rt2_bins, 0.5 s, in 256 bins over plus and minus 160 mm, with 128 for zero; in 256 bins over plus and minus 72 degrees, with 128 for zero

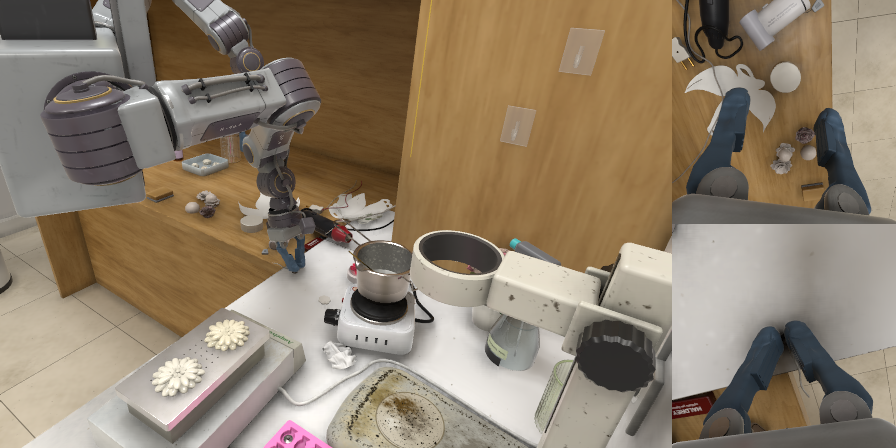R 343 -63 24, 13 -28 -95, -90 -45 1, 3. L 340 178 208, 3 -21 -98, -99 -13 0, 50. Base. Camera 66 -769 530, 41 78 -47, 90 -44 5

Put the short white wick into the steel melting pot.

0 113 157 128 128 128 138 163 128 128 128 128 128 128 78 128 128 128
